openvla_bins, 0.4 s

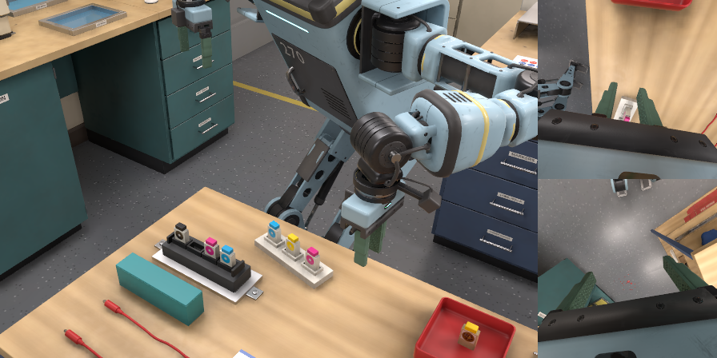R -175 -297 1340, 0 82 57, 53 48 -70, 110. L 164 119 929, 1 82 57, -66 43 -61, 33. Camera 724, 0 -82 -57

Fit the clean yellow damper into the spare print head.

128 128 128 128 128 128 255 70 104 166 127 137 134 77
